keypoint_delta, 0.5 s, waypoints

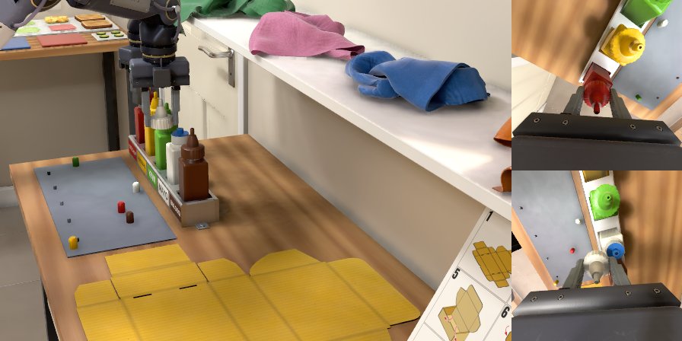R -186 494 1494, -1 100 -1, 97 1 23, 44. L -251 524 1755, 0 100 0, -68 0 -73, 43. Base. Camera 678, 0 37 93, 100 0 0

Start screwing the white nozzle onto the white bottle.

R532502517515500495490499510 L499504500492500563508500439 B500500500
